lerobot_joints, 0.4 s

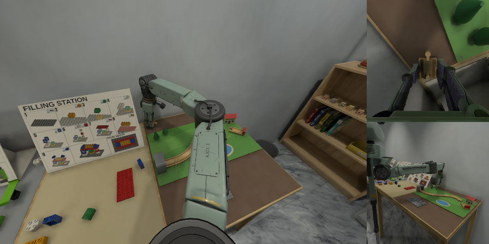R joints 9 98 -93 66 -77 84 147, 806 297 43, -1 13 -99, -100 -1 1, 39. Torso joints 619. Base. Camera 240 13 555, 75 11 -65, 15 -99 0
{"j1.pos": 8.7, "j2.pos": 97.7, "j3.pos": -93.3, "j4.pos": 66.4, "j5.pos": -77.5, "j6.pos": 84.2, "j7.pos": 146.8, "grip.pos": 32, "t1.pos": 619.3, "forward.pos": 0.0, "left.pos": 0.0, "turn_left.pos": 0.0}

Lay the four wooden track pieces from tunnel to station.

{"j1.pos": 17.8, "j2.pos": 102.5, "j3.pos": -89.9, "j4.pos": 72.3, "j5.pos": -74.1, "j6.pos": 87.8, "j7.pos": 147.1, "grip.pos": 23, "t1.pos": 619.2, "forward.pos": -0.2, "left.pos": -0.3, "turn_left.pos": 0.0}
